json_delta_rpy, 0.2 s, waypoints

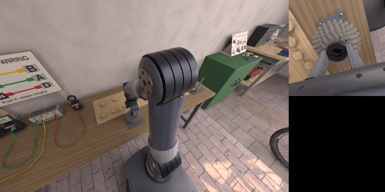R 393 9 123, 0 0 -100, -100 8 0, 40. Base. Camera 12 117 688, 62 -31 -72, -45 -89 0

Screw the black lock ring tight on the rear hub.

{"arm": {"position": {"x": 0.0, "y": -0.3, "z": -0.4}, "rotation": {"roll": 0.0, "pitch": 0.0, "yaw": -51.7}, "grip": 0.27}, "base": {"forward": 0.5, "left": 0.5, "turn_left": -0.1}}
